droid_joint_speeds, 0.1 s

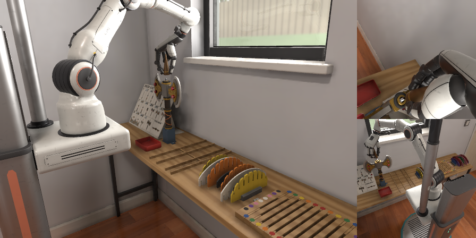R joints -18 35 68 3 104 -140, 588 307 402, 0 0 -100, -51 86 0, 24, tips 22 43 177, 34 87 178, 9 89 178, -15 61 79, -31 59 72. Torso joints 585. Base. Camera -131 -900 555, 52 80 -29, 83 -55 -4

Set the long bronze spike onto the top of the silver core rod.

[0.02, -0.07, 0.20, 0.06, -0.12, -0.03, 0.94, 0.000, 0.000, 0.000, 0.000, 0.000, 0.000, 0.000, 0.000, 0.000, 0.000, 0.000, 0.000, 0.000, 0.000, 0.000, 0.000, 0.000, 0.000, 0.00]
